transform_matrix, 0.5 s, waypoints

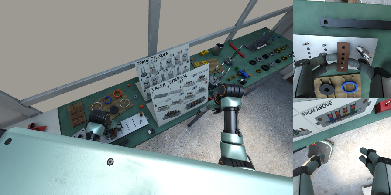R 458 -301 123, 0 0 -100, 35 -94 0, 88, tips 0 -53 146, 12 52 147, -12 52 147. L 272 248 48, 0 -1 -100, -59 80 -1, 22, tips 0 21 129, 12 -17 131, -12 -18 130. Base. Camera 118 10 788, 50 9 -86, 17 -99 0
right matrix: 0.935 0.354 0.000 0.458 0.354 -0.935 0.000 -0.301 0.000 0.000 -1.000 0.123; gripper: 0.088; thumb: 0.000 -0.053 0.146; index: 0.012 0.052 0.147; middle: -0.012 0.052 0.147
left matrix: -0.805 -0.593 0.004 0.272 -0.593 0.805 -0.008 0.248 0.001 -0.009 -1.000 0.048; gripper: 0.022; thumb: 0.000 0.021 0.129; index: 0.012 -0.017 0.131; middle: -0.012 -0.018 0.130
base: 0.000 0.000 0.000

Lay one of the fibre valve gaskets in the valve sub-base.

right matrix: 0.937 0.350 0.002 0.458 0.350 -0.937 -0.001 -0.302 0.001 0.002 -1.000 0.123; thumb: 0.000 -0.054 0.146; index: 0.012 0.051 0.147; middle: -0.012 0.051 0.147
left matrix: -0.804 -0.595 -0.001 0.273 -0.595 0.804 -0.004 0.247 0.003 -0.002 -1.000 0.037; gripper: 0.007; thumb: 0.000 0.018 0.128; index: 0.012 -0.015 0.130; middle: -0.012 -0.015 0.129
